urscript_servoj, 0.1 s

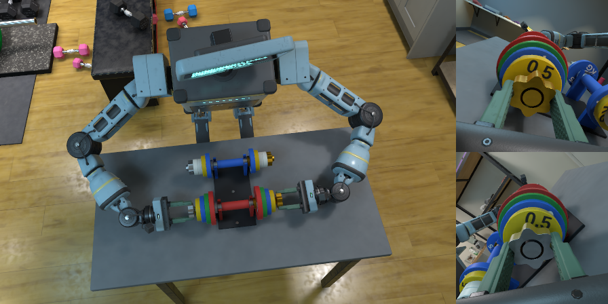R joints 84 59 -76 93 -8 57 -71, 490 -168 885, 0 100 0, 78 0 -63, 45. L joints 79 57 -69 95 -14 55 -94, 490 158 884, 1 -100 -1, -98 -1 19, 45. Torso joints 361. Base. Camera 982 -53 2151, -49 3 -87, 11 99 -2
servoj([1.4709, 1.0258, -1.3344, 1.6282, -0.1464, 0.9900, -1.2386]) # right
rq_move(151) # right
servoj([1.3735, 1.0017, -1.1972, 1.6540, -0.2524, 0.9556, -1.6380]) # left
rq_move(151) # left
set_torso([0.361])
set_base([0.000, 0.000, 0.0000])

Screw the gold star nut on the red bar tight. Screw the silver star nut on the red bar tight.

servoj([1.5496, 1.0318, -1.4373, 1.6262, -0.0951, 0.9885, -0.7955]) # right
rq_move(173) # right
servoj([1.3110, 0.9848, -1.1104, 1.6542, -0.3146, 0.9676, -2.0736]) # left
rq_move(173) # left
set_base([0.000, 0.000, 0.0001])
